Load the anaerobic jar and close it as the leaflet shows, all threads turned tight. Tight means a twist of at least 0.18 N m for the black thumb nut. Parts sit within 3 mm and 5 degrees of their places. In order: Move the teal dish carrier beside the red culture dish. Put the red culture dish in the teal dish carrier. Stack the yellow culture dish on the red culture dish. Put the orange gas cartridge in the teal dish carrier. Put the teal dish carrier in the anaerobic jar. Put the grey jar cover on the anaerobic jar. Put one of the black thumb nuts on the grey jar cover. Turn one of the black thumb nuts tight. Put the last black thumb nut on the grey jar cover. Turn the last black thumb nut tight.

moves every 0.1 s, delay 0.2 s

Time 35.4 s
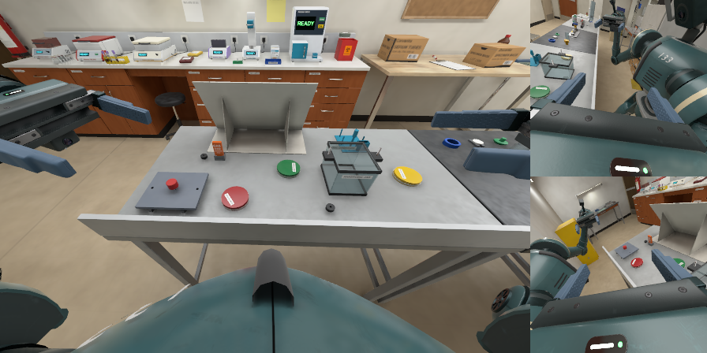C545 R552530295410520538541514590110e609592257 L452533296596519477477497403110e381579263

hold
R500497500 L500497500
R500490500e500490500 L500490500e500491500
R500483500e499483499 L500483500e500483499
R500480500e498480499 L500480500e500479498
R500484500e498484499 L500484500e500483499
R500491500e499491499 L500491500
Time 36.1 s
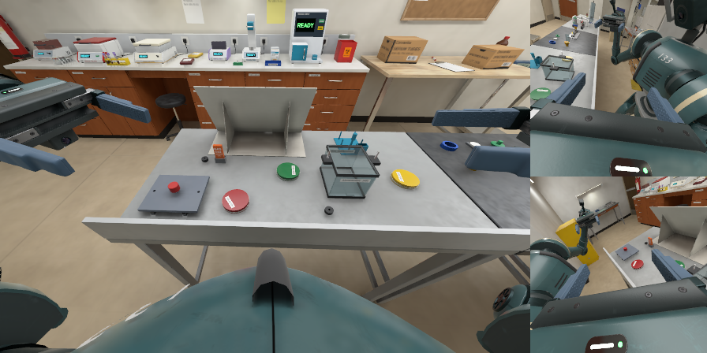C545 R552530295410520538541514590110e609593258 L452532296596519477477497403110e381580263

hold
hold
hold
hold
R504491507
R508482514
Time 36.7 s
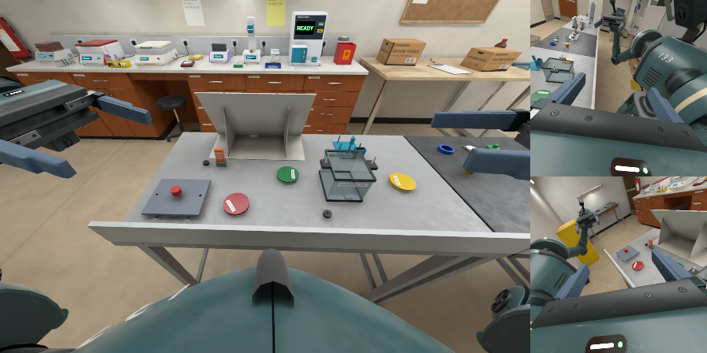C545 R552530295410520538541514590110e609592257 L452533296596519477477497403110e381579263

R512476521
R515474525
R514479523
R510486518
R506493510
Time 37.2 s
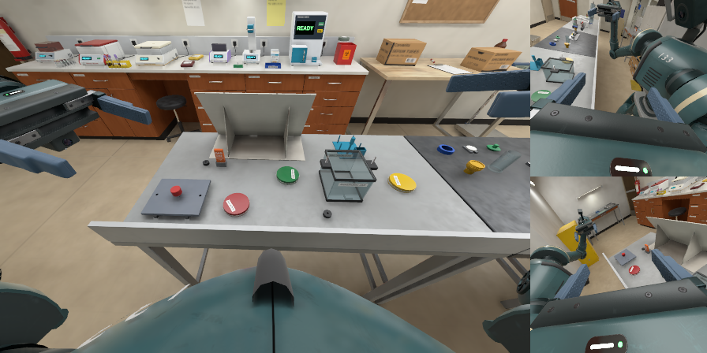C545 R557520304410520538541514590110e615582262 L452533296596519477477497403110e381579263

R502498504
L500500500
hold
B501500500
B509499499
R500500500 B524497498
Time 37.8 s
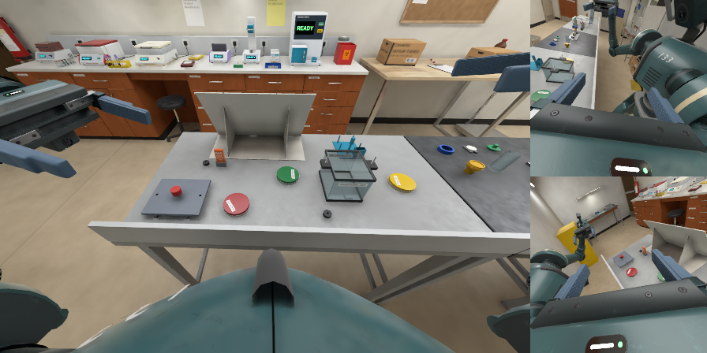C545 R559518308410520538541514590110e617577265 L452533296596519477477497403110e381579263

B539494497
B549493497
B552493497
B548494497
B537495497
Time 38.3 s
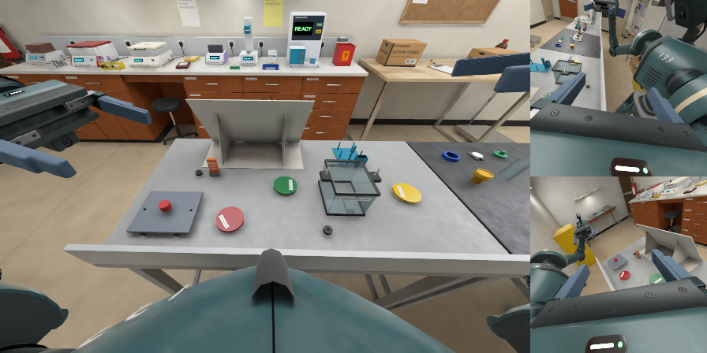C545 R559518308410520538541514590110e617578264 L452533296596519477478497403110e381579262

B520497498
hold
hold
hold
hold
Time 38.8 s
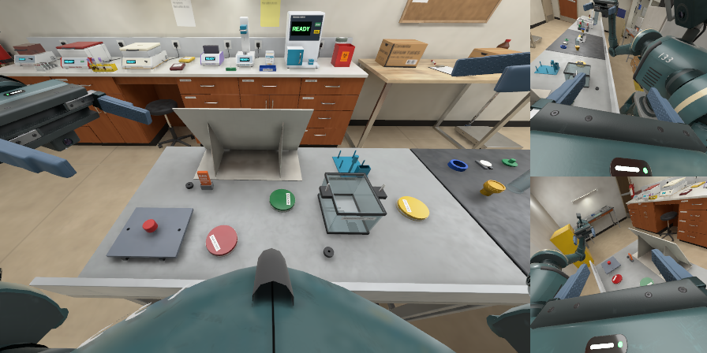C545 R559518308410520538541514590110e617578265 L452533296595519477477497403110e381579263

hold
hold
hold
R497499514496499503500
R493498529491499505500
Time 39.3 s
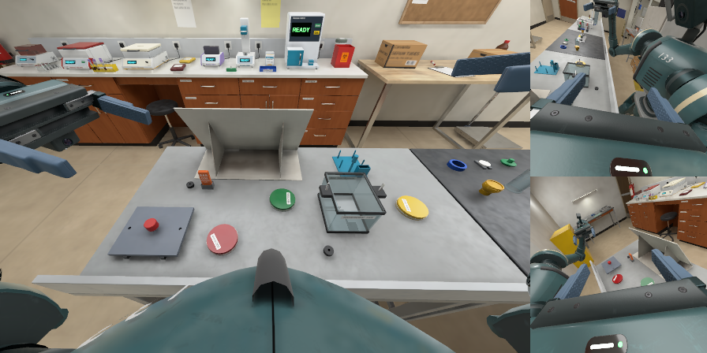C545 R559518308410520538541514590110e617578265 L452533296596519477477497403110e381579263

R486497544486499506500
R480498552483499506500e490483531
R472500554481498505500e482483539
R466503554481499502500e478480541
R461506552482500498500e475477540
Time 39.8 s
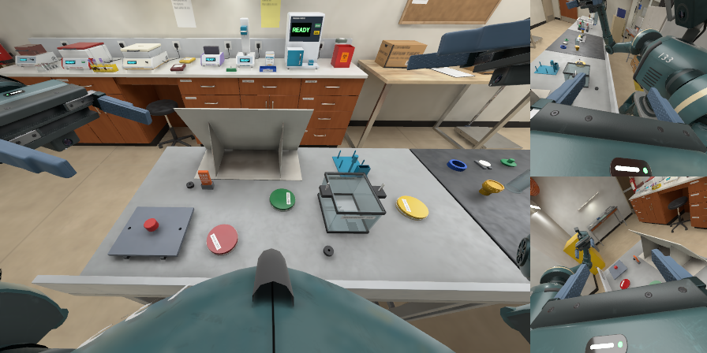C545 R554517325407520532537534586110e615572273 L452533296596519477477497403110e381579263

R458509548483501495500e471477538
R455513545483503492500
R454517544484504489500
R455522542486506485500
R458528541487508482500
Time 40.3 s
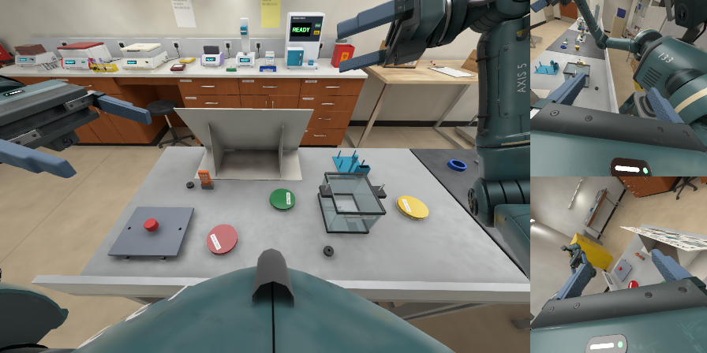C545 R530522353410537523542560569110e601560293 L452533296596519477477497403110e381579263

R464534542489512478500
R473540544492515474500
R489542546496518471500
R505539547500521469500
R521528545505522470500
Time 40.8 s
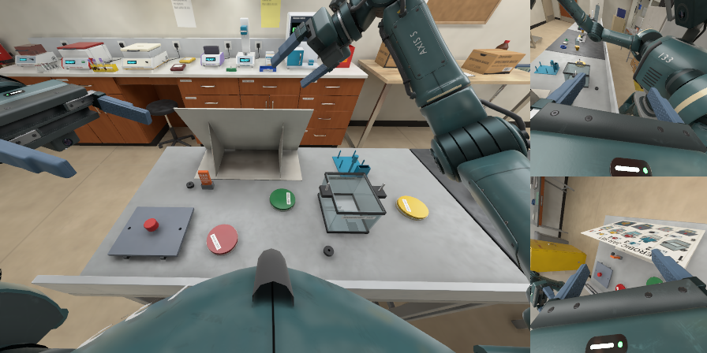C545 R512540375437572528575548546110e581544306 L452533296596519477477497403110e381579263

R531517542508522472500
R532507532509518478500
R526500521508513485500
R515498510505506492500
R505498503502502497500
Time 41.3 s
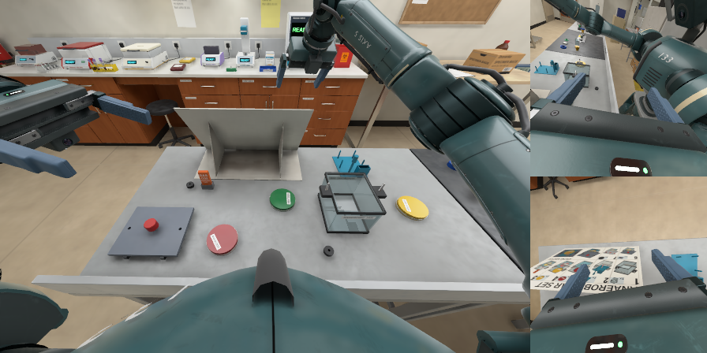C545 R523550395486586548598505518110e567532309 L452533296596519477477497403110e381579263

hold
R499500500
hold
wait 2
R512504494498496500460
R525509488496492500460
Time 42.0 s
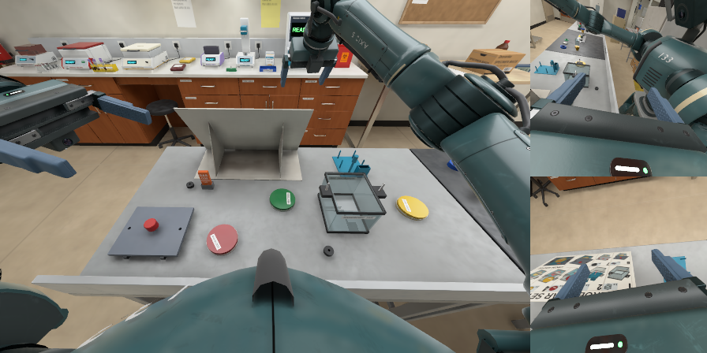C545 R527549398495585553599497513110e566531309 L452533296596519477477497403110e381579263

R539515483494489499460
R544520479493486498460e540519490
R545524478493485498460
R544528479493485498460
R543530479492485498462
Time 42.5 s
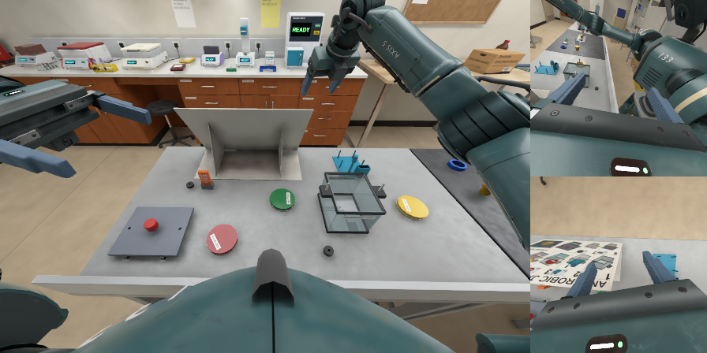C545 R541555391489589545596498528077e581536306 L452533296596519477477497403110e381579263

R543532479492485497500
R541534480493485496500
R541536481493485496500
R539537482493486496500
R536536483494487496500
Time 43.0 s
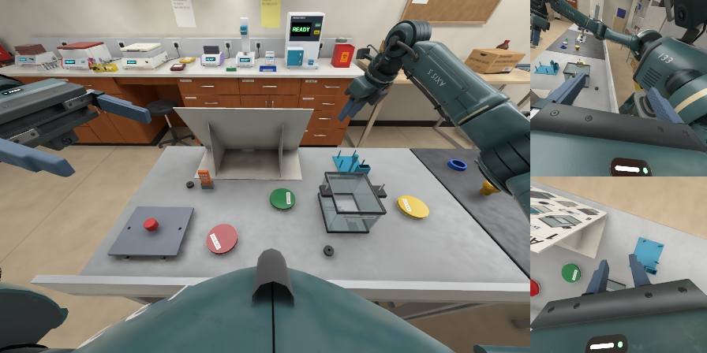C545 R564571380483594528584499554032e598545298 L452532296596519477477497403110e381578263

R529530486496489496500
R521523490497492497500
R510512495498495498500
hold
hold
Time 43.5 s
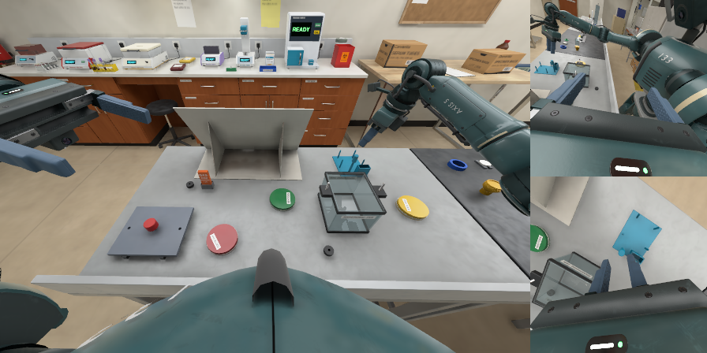C545 R581588372484598515570500571030e606551292 L452532296596519477477497403110e381578263

hold
hold
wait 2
R500513502
R499526504499500499500
R498533504
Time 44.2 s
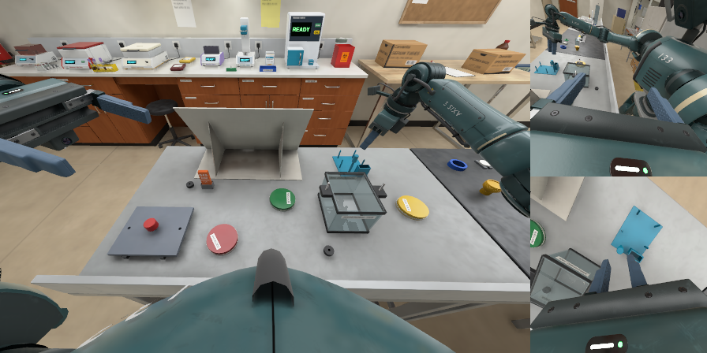C545 R582589371485598514569500572030e606551292 L452533296596519477477497403110e381578263

R497531504
R497529504
R497524504
R498514502
hold
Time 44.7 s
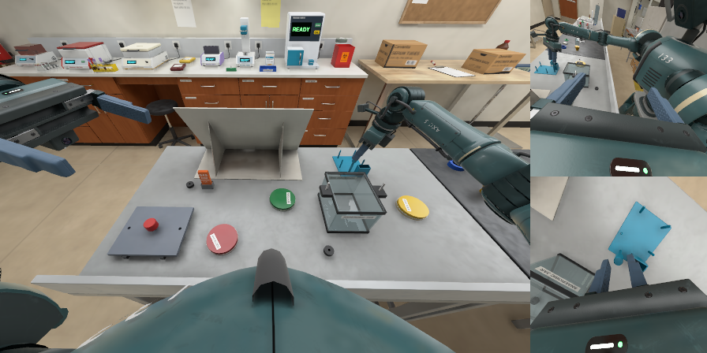C545 R580604373486598513569500572030e603556293 L452532296596519477477497403110e381578263

R500500500
R500500500500501500470
hold
hold
hold
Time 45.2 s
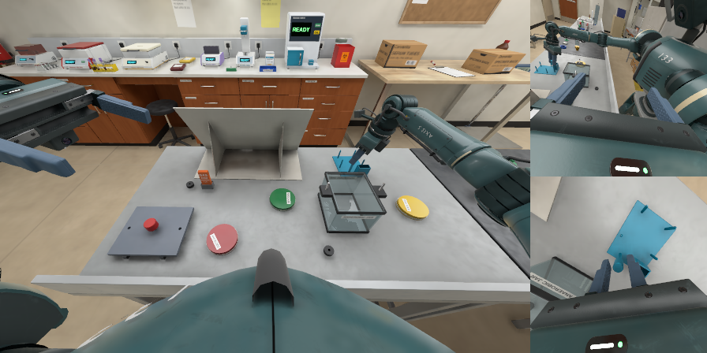C545 R580608374486598513569500572025e603558293 L452533296596519477477497403110e381578263

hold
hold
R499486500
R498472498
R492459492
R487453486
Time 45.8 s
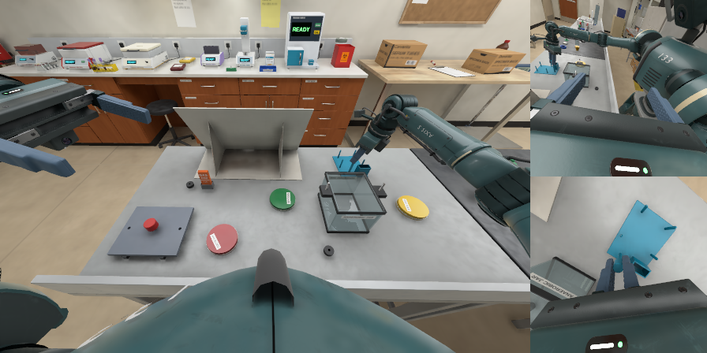C545 R580606374486598513570500572015e603557293 L452533296596519477477497403110e381578263

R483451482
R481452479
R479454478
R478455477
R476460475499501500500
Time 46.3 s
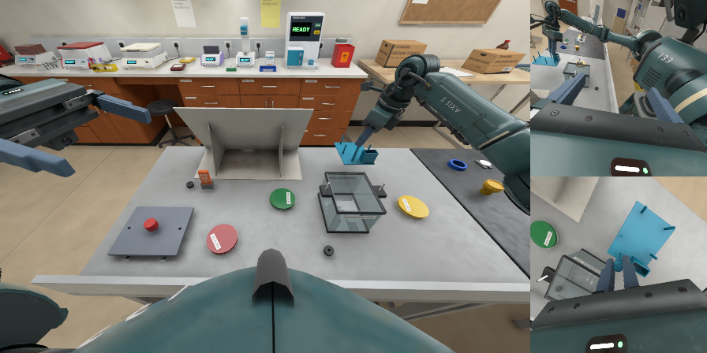C545 R573582366486598514570500572015e607549291 L452533296596519477477497403110e381578263

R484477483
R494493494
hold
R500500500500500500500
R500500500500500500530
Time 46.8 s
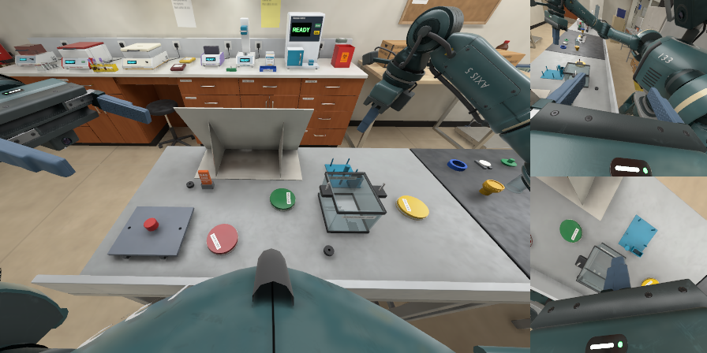C545 R564566357487598514571500571000e608544292 L452533296596519477477497403110e381579263

hold
hold
hold
hold
hold
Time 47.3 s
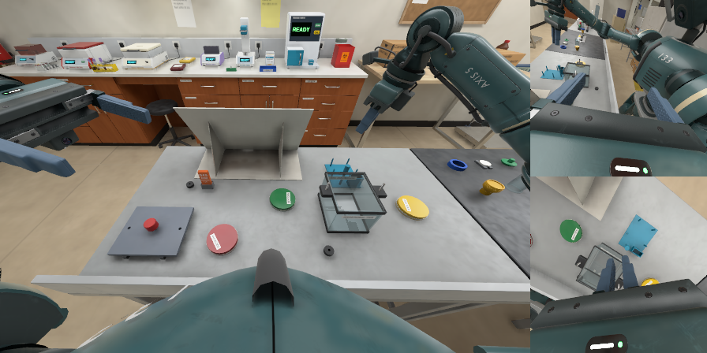C545 R564566357487598514571500571018e607544291 L452533296596519477477497403110e381578263

hold
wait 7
R502510500500503500500
R505521501500506500500
R507532501500509500500
R508537502500511500500
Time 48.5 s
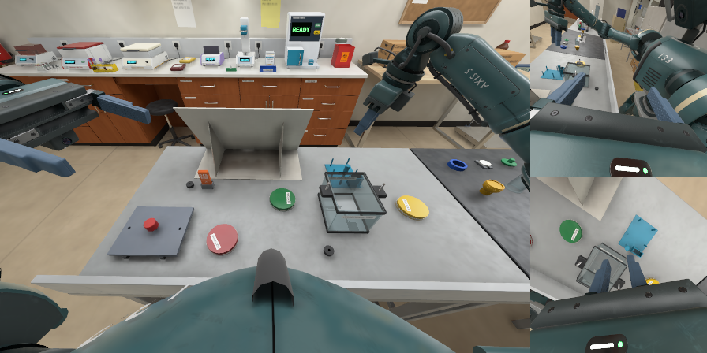C545 R564566357487598514571500571030e608545291 L452533296596519477477497403110e381578263

R508540502500512500500
R508538502500511500500
R507531501500509500500
R504521501500507500500
R502510500
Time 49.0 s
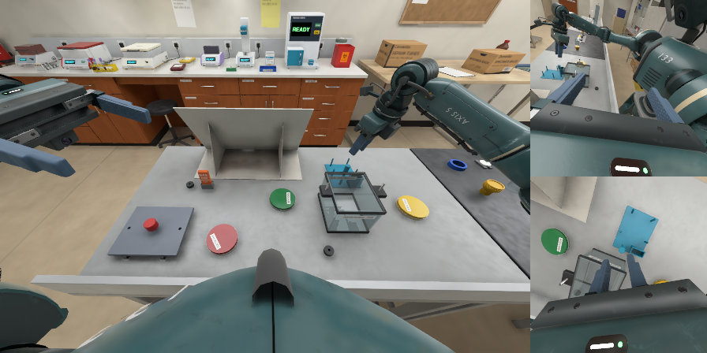C545 R568587358490598516583500555030e611553287 L452533296596519477477497403110e381578263

hold
R500500500
hold
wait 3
R499510502
R498520504
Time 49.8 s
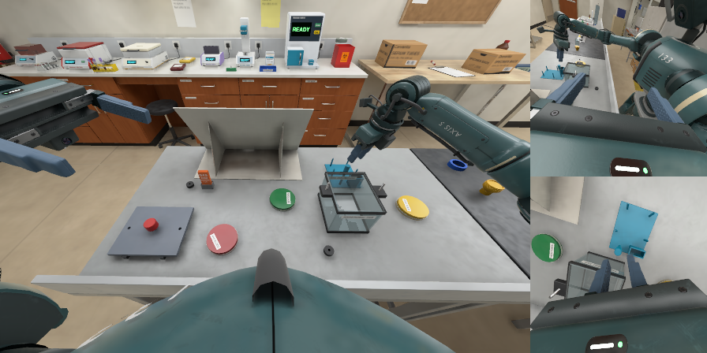C545 R570592358491598517587500550030e612555285 L452533296596519477477497403110e381578263

R497526504
R497526504
R497524504
R498520504
R499512502
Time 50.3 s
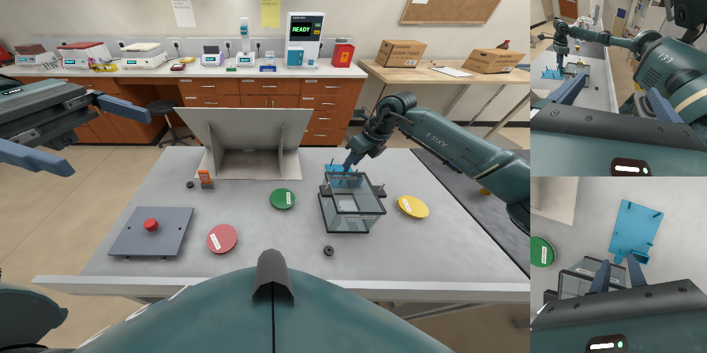C545 R569601359491598516587500550030e610559286 L452533296596519477477497403110e381578263

hold
hold
R500500500500500500470
hold
hold
